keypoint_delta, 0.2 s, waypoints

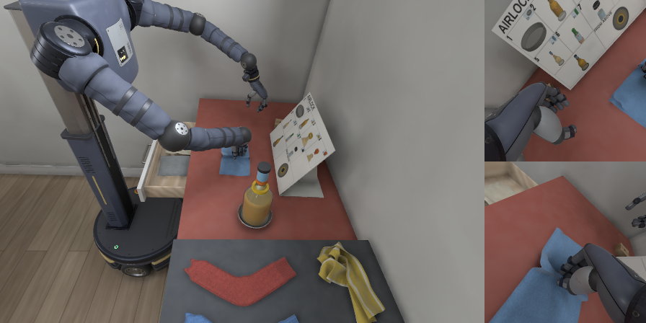R 32 792 877, 0 100 -1, -4 1 100, 0, tips 15 37 125, 21 53 126, 3 50 127, -13 47 122, -27 49 109. L 113 659 1097, -25 97 5, -95 -25 21, 39, tips 15 -20 124, 21 -74 126, 4 -74 125, -13 -74 122, -27 -76 109. Base. Camera 1572, 6 69 72, 100 -8 0

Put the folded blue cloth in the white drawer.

R500480498500500500500500508t501519493i499490496m501492497r500501500l500501500 L499500500495499499504502498t500500500i500500500m500500500r500500500l500500500 B500500500
